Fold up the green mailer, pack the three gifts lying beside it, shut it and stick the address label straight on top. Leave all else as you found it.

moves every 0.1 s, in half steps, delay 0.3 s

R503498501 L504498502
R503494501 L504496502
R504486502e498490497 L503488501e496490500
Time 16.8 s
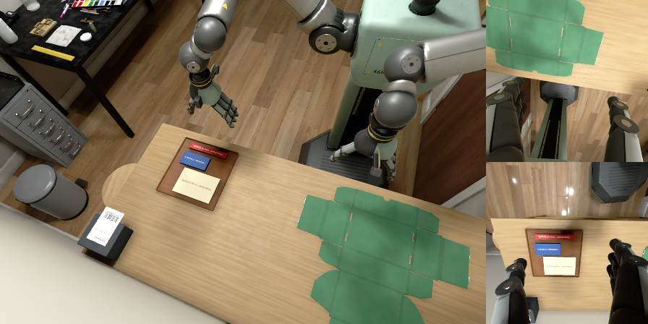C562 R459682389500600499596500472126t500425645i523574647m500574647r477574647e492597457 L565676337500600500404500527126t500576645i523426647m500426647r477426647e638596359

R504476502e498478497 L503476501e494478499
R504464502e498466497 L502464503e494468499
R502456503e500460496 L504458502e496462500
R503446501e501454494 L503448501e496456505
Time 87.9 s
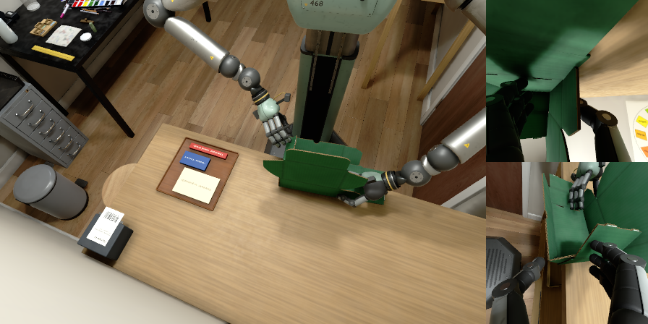C562 R518715388551563442469451419071t500455645i523545647m500544647r477544647e419639463 L561731335418557496501494400047t500503640i523433644m500438647r477438647e666637370

Ri500499499
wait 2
Ri500498500 Lt500487491i500502501
hold
Lt500487491
hold
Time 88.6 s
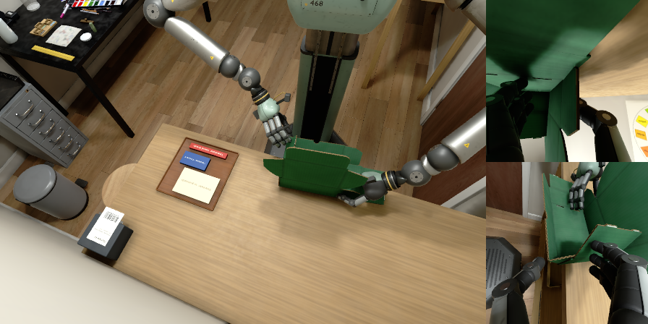C562 R518715388551563442469451419071t500455645i523545646m500544647r477544647e419639463 L561731335418557496501494400047t500502640i523433644m500438647r477438647e666637370

hold
Ri500499501 Li500504502
hold
hold
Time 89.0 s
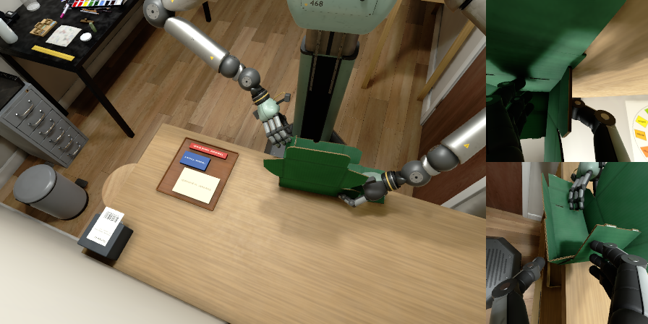C562 R518715388551563442469451419071t500455645i523544646m500544647r477544647e419639463 L561731335418557496501495400042t500498637i523429643m500438647r477438647e666637370

hold
Lt500506504i500501500
Lt500508505i500500501
Lt500510506i500500501
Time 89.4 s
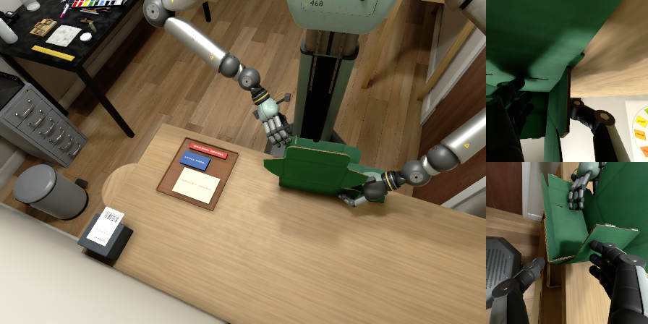C562 R518715388551563442469450419071t500455645i523543647m500544647r477544647e419639463 L561731335418557496501495400042t500497637i523429643m500438647r477438647e666637370

Li500499500
R502500499i500499500 Lt500500499
Lt500496498
Lt500495497i500499500
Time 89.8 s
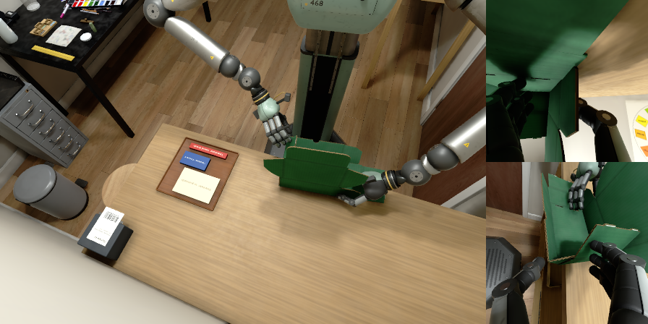C562 R518715388551563442469450419071t500455645i523544647m500544647r477544647e419639463 L561731336418557496501494400050t500506642i523431643m500438647r477438647e666637370

Ri500500501 Lt500496498
hold
hold
Ri500501500 Lt500498499
R506502498501498502500 Lt500496497
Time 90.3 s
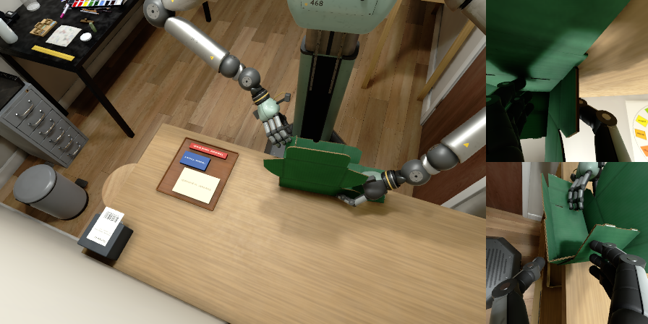C562 R518715388551563442469450419071t500455645i523543647m500544647r477544647e419639463 L561731336418557496501494400046t500502640i523431642m500438647r477438647e666637370

R513506494 Lt500495496
R516508491504500507500
R515504493510502518500 Lt500495496
R511500495510504518500i500500499 Lt500495496
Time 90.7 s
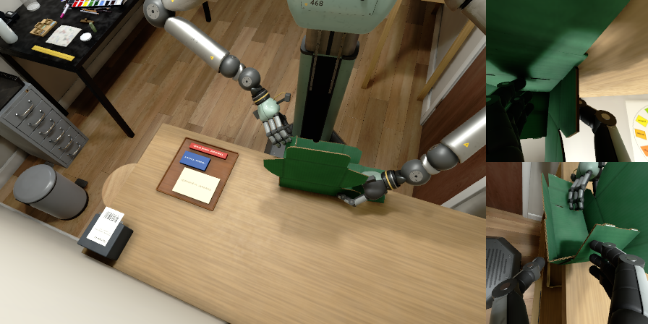C562 R519716388551563442469450419071t500455645i523544647m500544647r477544647e420639462 L561731336418557496501494400045t500501639i523431642m500438647r477438647e666637370

hold
R502500499503500503500
R501500502
R501500502501500502500
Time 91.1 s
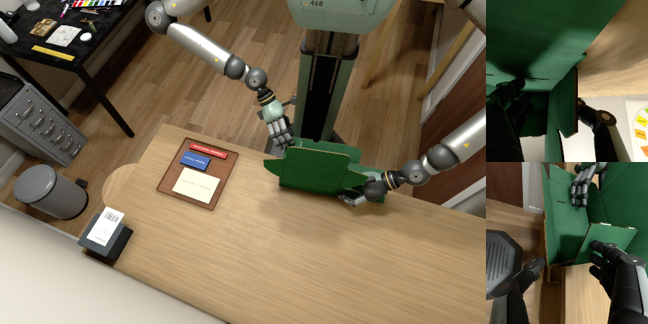C562 R521716386544570444472452417071t500455645i523544646m500544647r477544647e421642456 L561732335418557496501494400044t500499637i523430642m500438647r477438647e666637370

Ri500499501
hold
Ri500498501 Lt500511506i500500501
Lt500515507i500500501
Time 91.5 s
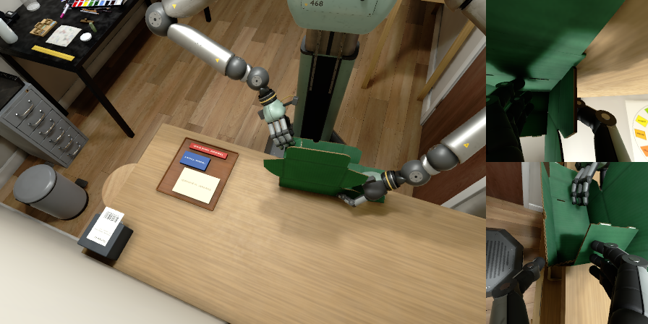C562 R521716386543571445472452417071t500455645i523545646m500544647r477544647e421642456 L561732335418557496501494400044t500499637i523430642m500438647r477438647e666637370

R502502499 Lt500515507i500499500
Lt500505503i500499500
Ri500497501 Lt500497499
Lt500494498i500499500
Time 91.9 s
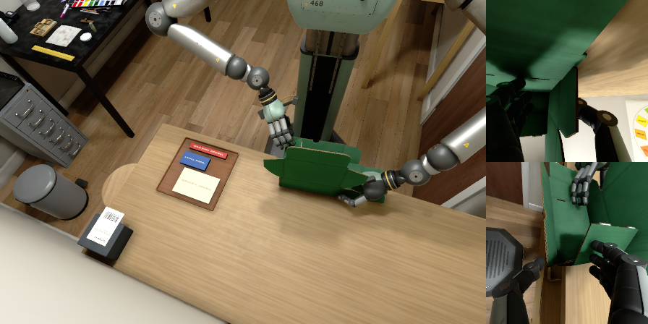C562 R521716386543571444472452417071t500455645i523545647m500544647r477544647e421642456 L561731336418557496501494400053t500508642i523431642m500438647r477438647e666637370

Lt500495498
Ri500498500
Lt500498499
hold
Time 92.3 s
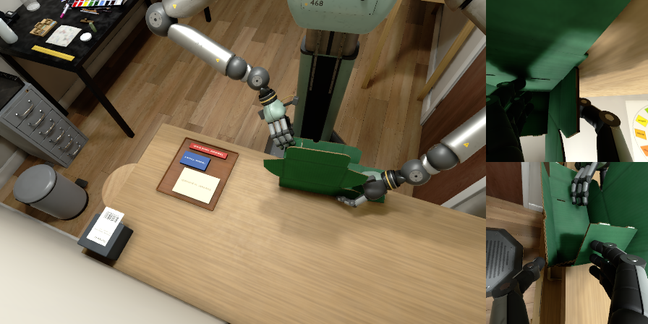C562 R521716386543571444472452417071t500455645i523544647m500544647r477544647e421642456 L561732336418557496501494400053t500508642i523431642m500438647r477438647e666637370

hold
R498500486 L504518507
R497498470502500501500
R497496463503500503500i500498500 L504520507
R501496462504502507500i500499500
R503496463509506516500e518496428 Li500500501
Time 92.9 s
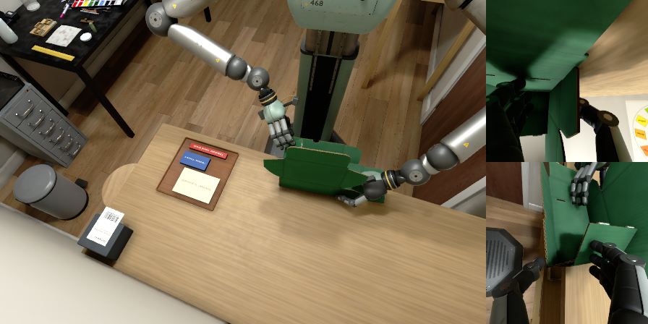C562 R521716384543571445472452417071t500455645i523543647m500544647r477544647e421641454 L561732336418557496501494400051t500506641i523431641m500438647r477438647e666637370

R505494463513508521500
R504494472507506517500i500501500
Rt500500499
R500500500t500501499 L505518509
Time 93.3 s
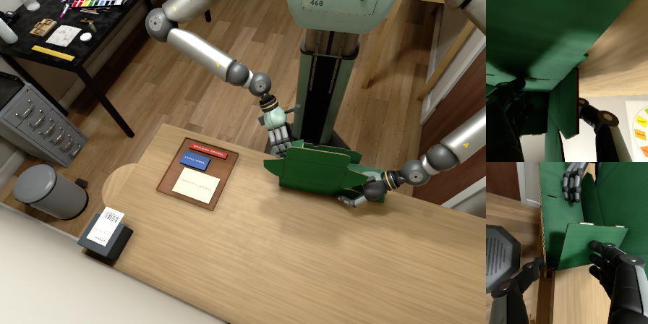C562 R521716377536577447474454415072t500454645i523542647m500544647r477544647e425641441 L561732336418557496501495400050t500506641i523431641m500438647r477438647e666637370

R500500500501500502500 Li500500501
R500500500i500501500
hold
Rt500502500 L504518507491500499500
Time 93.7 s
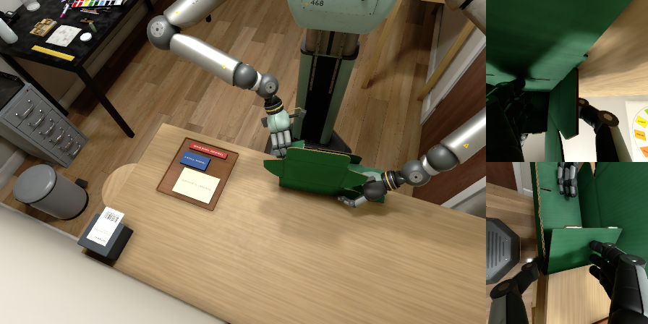C562 R521715375531580448474454415073t500453645i523543647m500544647r477544647e426641437 L561732336418557496501495400050t500506641i523431641m500438647r477438647e666637370

R504502499502502501500 L505514509485500500500
R506504498503502503500 L505512511480500502500
R508504498 L507510510477500501500
R511504496501502504500 L507510508477500501500
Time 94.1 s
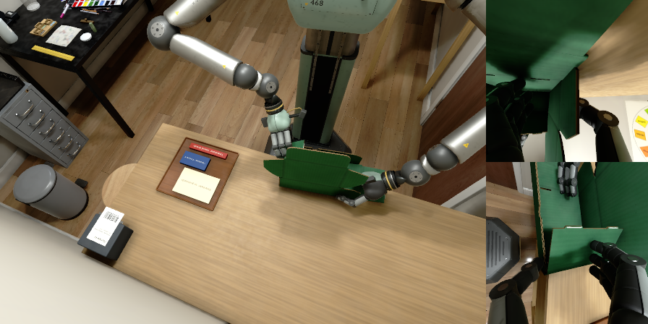C562 R521715375531580448474455415073t500454644i523544646m500544647r477544647e426641436 L561732336418557496501494400050t500506641i523430641m500438647r477438647e666637370

R518506497t500502501
R522508495502500501500
R525508494506500500500i500499500 Li500501500
R525506492508500500500
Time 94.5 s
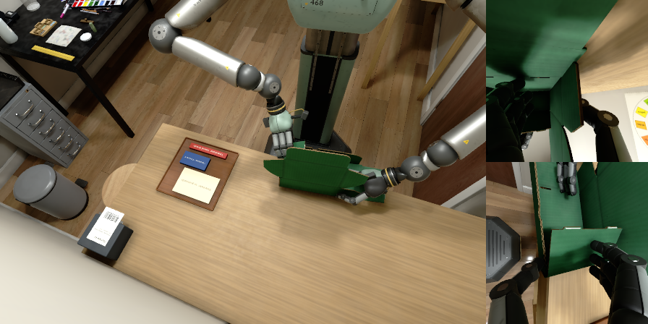C562 R522716374528581449474455415072t500454644i523545646m500544647r477544647e429642433 L561730337416554490501485401050t500506641i523430641m500438647r477438647e668637372

Rt500502500
R508502500 L506518505i500500501
Rr500497500
Li500500501
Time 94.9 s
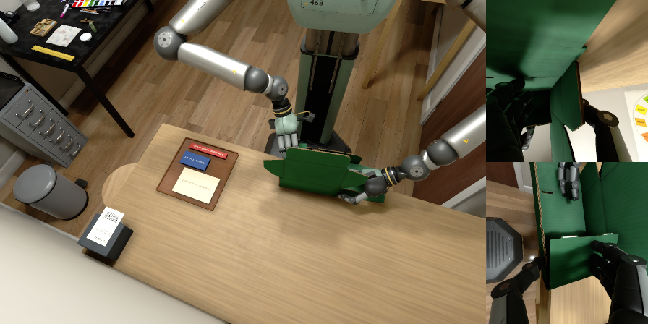C562 R527717373528583452474458413073t500454645i523544646m500544647r477546646e432644427 L561730337416554490501485401050t500506641i523430640m500438647r477438647e668638372

R504504499503498497500r500496500
R508510498511498495500m500499499
R513518496521498494500r500495501e515492468
R517524493537498491500r500494501e527488450
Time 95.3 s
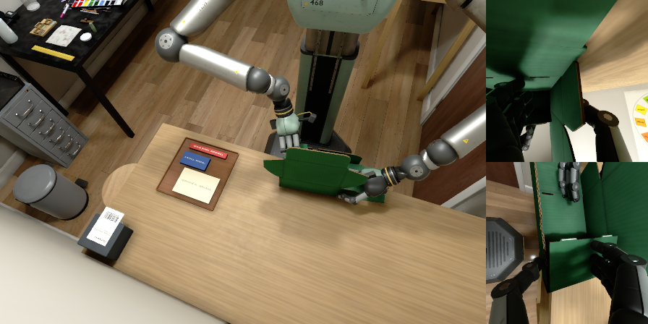C562 R527717373528583452474458413073t500454645i523544646m500545647r477547646e433644427 L561730337416554490502485401050t500506641i523430640m500438647r477438647e668638372

R514526491547500490500e532488446 Lt500497498
R507516496534502494500t500499500m500501500r500492501 Lt500496497
Rr500493501
R497502505504500499500 Lt500496497
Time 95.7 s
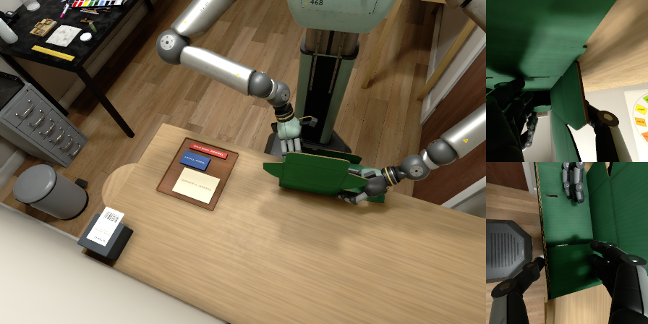C562 R530721372533589468473476407070t500455645i523544646m500543646r477547646e437641418 L561730337416554490502484401051t500506641i523430640m500438647r477438647e668638372

Lt500496497
hold
hold
Rr500497499
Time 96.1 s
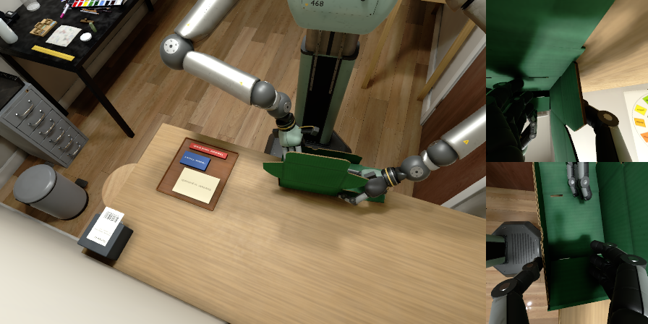C562 R530722372534591477472486405072t500455645i523544646m500544646r477543647e438641416 L561730336416554490502485401049t500504639i523429640m500438647r477438647e668638372

Rr500498499
R499500504500496500500
R495502516502478508500r500499500
R488504529505456515500r500499500
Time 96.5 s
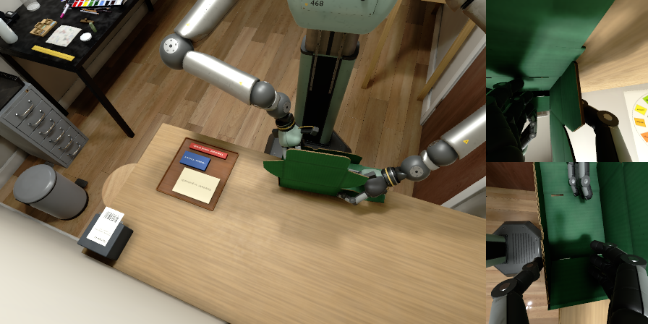C562 R530722372534591477473487405072t500455645i523544646m500544646r477542647e438641416 L561730336416554490502485401048t500503639i523429640m500438647r477438647e668638372

R485504527504450520500r500499500
R484504517501452518500
R482504510501450518500e522474464
R481504506500448519500
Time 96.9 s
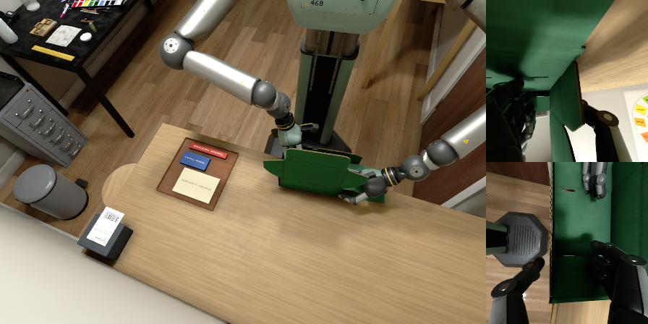C562 R529723376531594486495487401072t500455645i523544646m500544646r477544647e440638413 L561730336416554490502485401048t500503639i523429640m500438647r477438647e668638372

R480504502500448519500
R479506498499450517500
R480506496498450513500
R479506494496450514500
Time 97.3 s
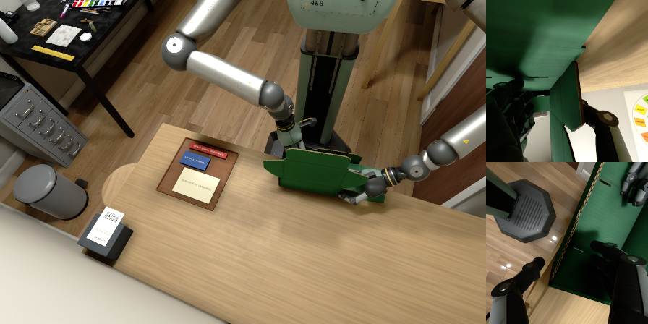C562 R525724378521598495534488407072t500455645i523544646m500544646r477544646e445633406 L561730336416554490502485401048t500503639i523429640m500438647r477438647e668638372

R480506489496448514500r500499500
R479508486497448511500e521482479
R480512483499448511500e521482479
R482514482501446510500r500499500e521482479
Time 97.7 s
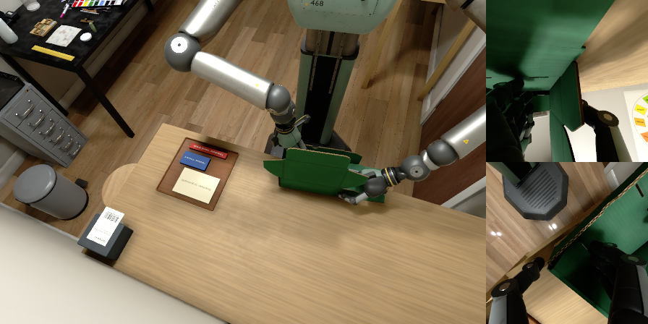C562 R520725377511599498568491427072t500455645i523544646m500544646r477543646e448630402 L561730336416554490502485401048t500503639i523429640m500438647r477438647e668638372

R484512482501446510500
R483510480500450508500
R488508489501468504500
hold
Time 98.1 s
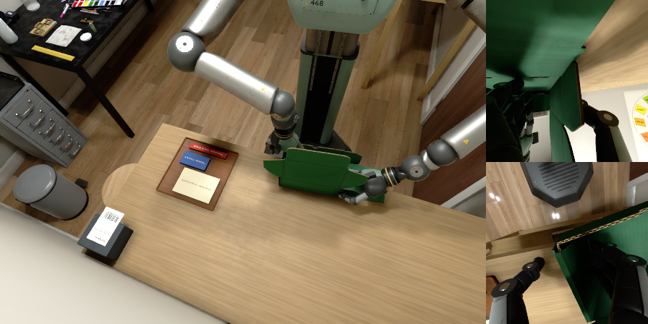C562 R516728373503600500592497460072t500455645i523544646m500544646r477544646e453627397 L561730336416554490502485401048t500503638i523429640m500438647r477438647e668638372

hold
Rm500499501r500499501
Rt500501500m500498501
Rt500505500m500494500r500499500
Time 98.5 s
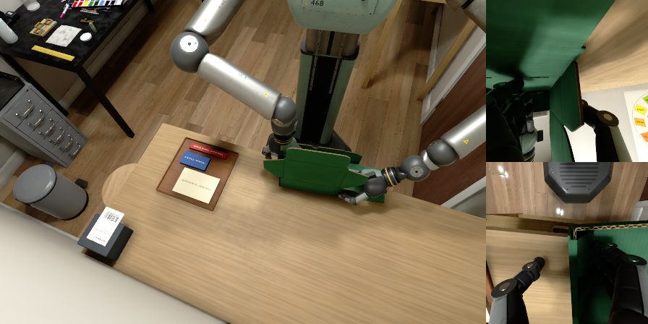C562 R514729371501600500598500478072t500455645i523545646m500544646r477544646e454626396 L561730336416554490502485401048t500503638i523429640m500438647r477438647e668638372

Rm500499500r500500499
Rt500505500m500501500r500500499
Rt500505500m500501500
Rt500505500
Rt500505500r500500501
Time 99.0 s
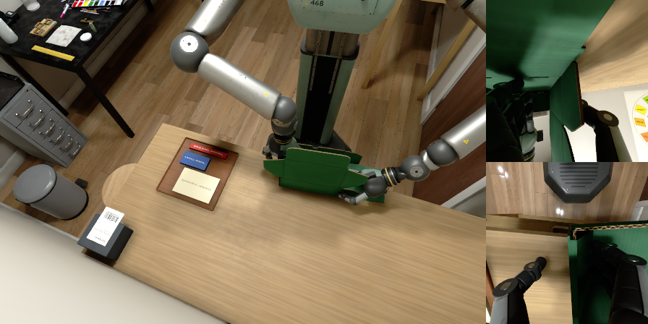C562 R514729371500600500598500478068t500459645i523545646m500544647r477544646e454626396 L561730336416554490502485401048t500503638i523429640m500438647r477438647e668638372

Rt500505500
Rt500505500
Rt500505500
Rt500505500
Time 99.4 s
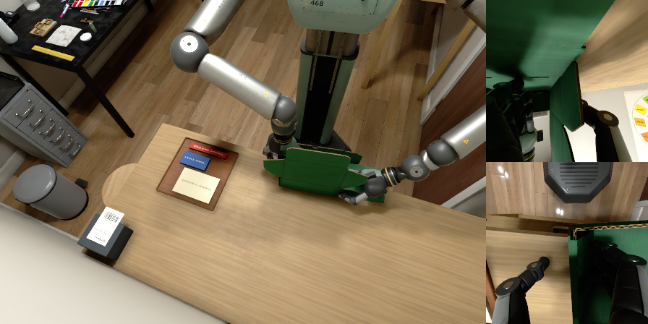C562 R514729371500600500598500478063t500464645i523545646m500545647r477545647e454626396 L561730336416554490502485401048t500503638i523429640m500438647r477438647e668638372

Rt500506500
Rt500506500
Rt500506500
Rt500506500
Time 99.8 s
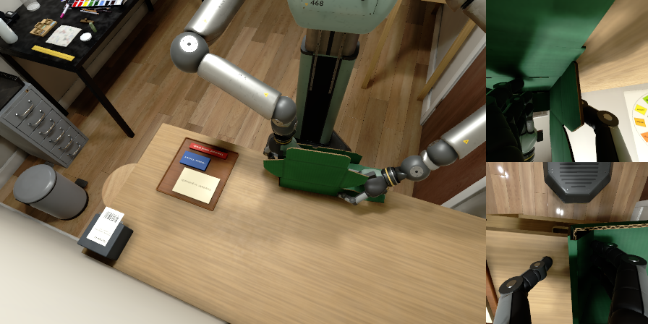C562 R514729371500600500598500478058t500469645i523545646m500545647r477545647e454626396 L561730336416554490502485401048t500503638i523429640m500438647r477438647e668638372

Rt500506500
Rt500506500
Rt500506500
Rt500506500
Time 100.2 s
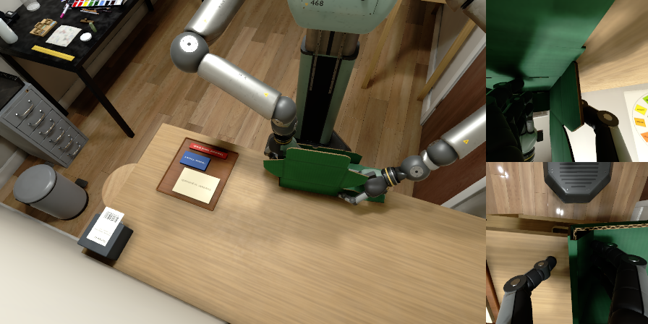C562 R514729371500600500598500478051t500476645i523545646m500545647r477545647e454626396 L561730336416554490502485401048t500503638i523429640m500438647r477438647e668638372

Rt500506500
Rt500506500
Rt500506500
Rt500506500
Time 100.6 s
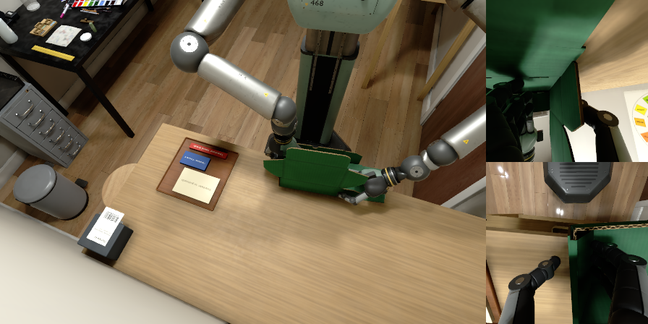C562 R514729371500600500598500478045t500482645i523545646m500545647r477545647e454626396 L561730336416554490502485401048t500503638i523429640m500438647r477438647e668638372

Rt500506500
Rt500506500
Rt500506500
Rt500505497i500496500m500497500r500497500
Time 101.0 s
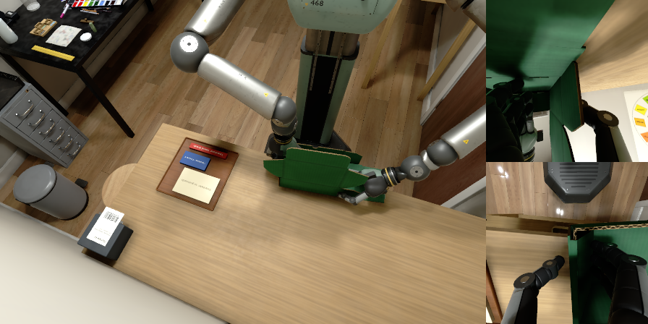C562 R514729371500600500598500478038t500489645i523545646m500545647r477545647e454626396 L561730336416554490502485401048t500503638i523429640m500438647r477438647e668638372

hold
Rt500504498i500495500m500495500r500495500
R498500501
hold
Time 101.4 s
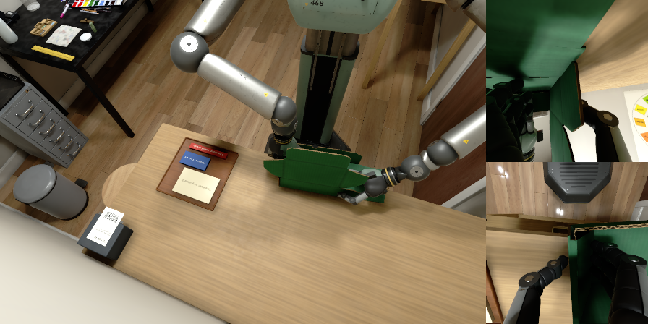C562 R515729371500600500598500478032t500495644i523544646m500544647r477544647e454626396 L561730336416554490502485401047t500503638i523429640m500438647r477438647e668638372

Rt500502499i500496500m500497500
Rt500503499i500496500m500496500r500497500
Rt500504499i500495500m500496500r500496500
Rt500505498m500496499r500496499
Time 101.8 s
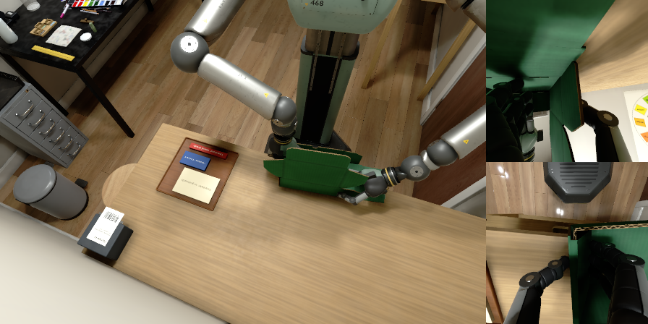C562 R514729371500600500598500478027t500496643i523541646m500541647r477541647e454626396 L561730336416554490502485401047t500503638i523429640m500438647r477438647e668638372

Rt500505497i500495499m500495499r500496499
Rt500506497i500495499m500495499r500496499
Rt500507497i500495500r500496500
Rt500508497i500495500m500496500
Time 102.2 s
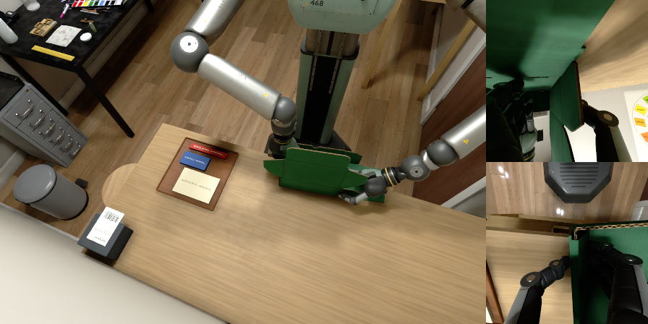C562 R514729371500600500598500478022t500498643i523539646m500538646r477538646e454626396 L561730336416554490502485401047t500503638i523429640m500438647r477438647e668638372

Rt500508497i500495500m500496500r500496500
Rt500509496i500495499m500495500r500496499
Rt500510495i500494499m500495499r500495499
Rt500511495i500494499m500495499
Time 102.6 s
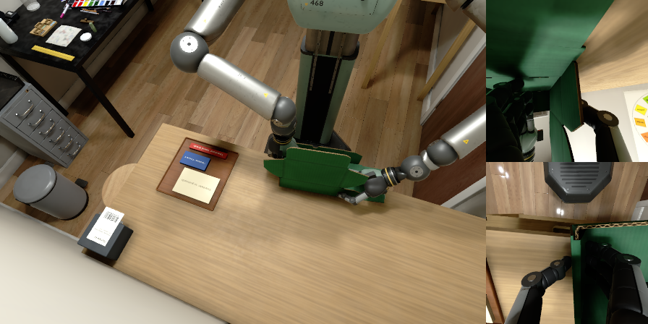C562 R514729371500600500598500478017t500500642i523535646m500535646r477535646e454626397 L561730336416554490502485401047t500503638i523429640m500438647r477438647e668637372

Rt500511495i500494500m500495500r500496500
Rt500512495m500494500r500495500
Rt500512493i500493499
Rt500513492i500492498m500493499r500494499
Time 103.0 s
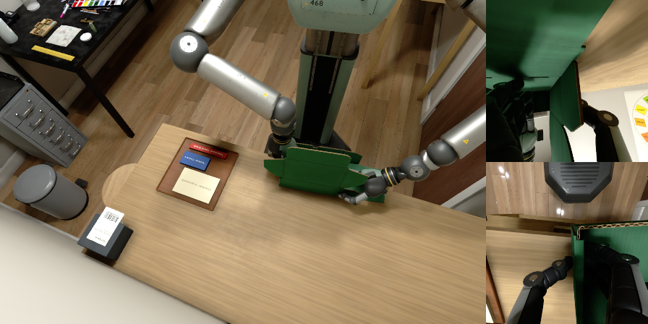C562 R514729371500600501598500478013t500503642i523533646m500533646r477533646e454626397 L561730336416554490502485401047t500503638i523429640m500438647r477438647e668637372

Rt500513492i500491498m500493499r500493499
Rt500514492m500493499
Rt500514491m500493499
R506498498t500514491i500493499r500495499
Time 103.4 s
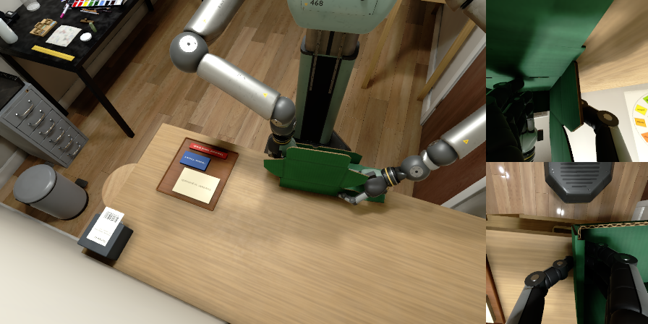C562 R513729371500600501598500478009t500504642i523530646m500530646r477530646e454626397 L561730336416554490502485401047t500503638i523429640m500438647r477438647e668637372

R504496499t500514491i500493499m500494499r500495499
R500494500
R498494501t500515490i500492498m500493498r500494499
R498496501
